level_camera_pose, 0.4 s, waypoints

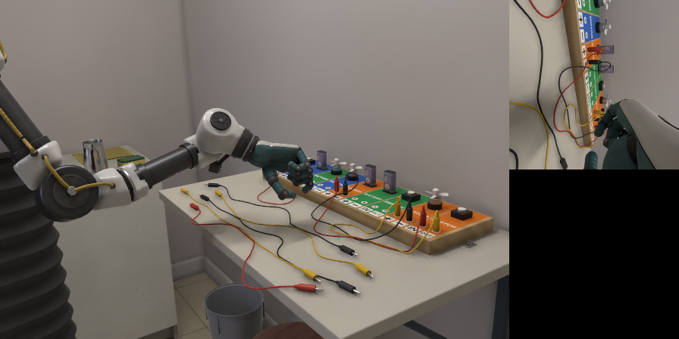R 82 313 875, 48 67 -56, 77 -3 63, 11, tips 17 28 107, 17 66 107, 6 43 74, -10 40 66, -22 39 59. Base. Camera 1261, -1 28 96, 100 5 0
R521578469548567444577497563011t500500500i500500500m500500500r500500500l500500500 B500500500

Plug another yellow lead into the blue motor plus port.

R520588429537575445584499555012i500499500r500501500
